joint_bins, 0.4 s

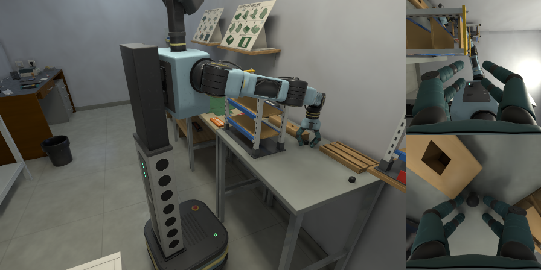R joints 77 27 -99 47 -90 75 -104, 584 -276 797, -7 -5 -100, 57 -82 0, 32, tips 19 -24 131, 19 24 131, -19 24 131, -19 -25 131. L joints -35 53 47 123 -28 77 -70, 330 255 1141, 17 -99 -1, -3 -2 100, 31, tips 19 23 131, 19 -23 131, -19 -23 131, -19 23 130. Torso joints 692. Base. Camera -319 -810 1350, 44 76 -47, 86 -51 -3

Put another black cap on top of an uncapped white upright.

128 128 128 128 128 128 128 53 128 132 128 128 124 128 128 124 128 128 132 128 128 128 128 128 128 128 128 69 128 128 128 128 128 128 128 128 128 128 128 128 128 128 128 128
